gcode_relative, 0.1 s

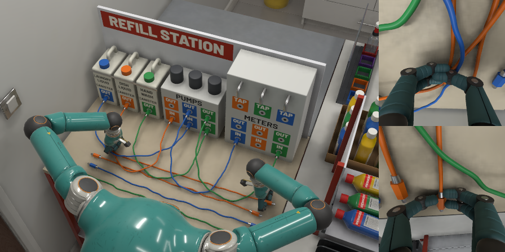R 471 -265 3, 8 -23 -97, 99 8 6, 7, tips 0 -14 130, 12 9 130, -12 12 130. L 461 424 8, 8 22 -97, -99 16 -5, 0, tips 0 -7 122, 12 5 128, -12 -3 127. Base. Camera -492 -436 1623, 57 29 -77, 42 -91 -3

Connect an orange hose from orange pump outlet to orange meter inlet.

T1 G91 G1 X0.0 Y0.0 Z0.0 A0.0 B0.0 C0.0 S0.0
T2 G91 G1 X0.4 Y0.0 Z9.3 A0.0 B0.0 C0.0 S21.0
T2 M100 (thumb) 0.0 7.2 1.7
T2 M100 (index) 0.0 -7.1 1.5
T2 M100 (middle) 0.0 -6.5 1.5
